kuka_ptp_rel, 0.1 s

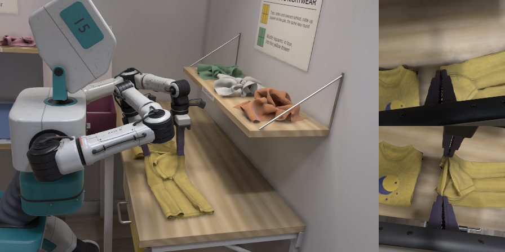R joints 104 -4 -83 101 -94 98 -75, 368 94 887, 34 0 -94, 0 -100 0, 3. L joints 103 25 -88 88 -83 95 -115, 502 94 882, 9 0 -100, 2 -100 0, 3. Torso joints 208. Base. Camera 143 -1171 1504, 27 89 -36, 96 -26 9

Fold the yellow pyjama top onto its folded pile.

R: PTP_REL {A1 0.04, A2 -0.14, A3 0.11, A4 -0.37, A5 0.02, A6 0.11, A7 -0.24}
R: GRIP(2.5)
L: PTP_REL {A1 0.10, A2 0.19, A3 0.10, A4 0.25, A5 -0.23, A6 -0.21, A7 0.12}
L: GRIP(2.7)
